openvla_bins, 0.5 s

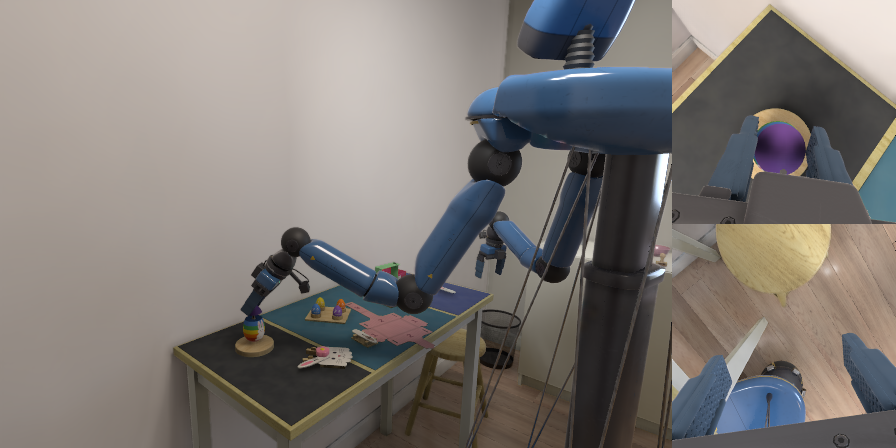R 621 198 1661, -5 94 33, 92 -8 38, 94. L -227 219 1098, -56 78 28, 22 -19 96, 43. Base. Camera 554, 0 -98 -20

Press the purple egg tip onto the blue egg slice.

128 128 128 128 128 128 255 127 133 129 127 128 126 114 128 128 128
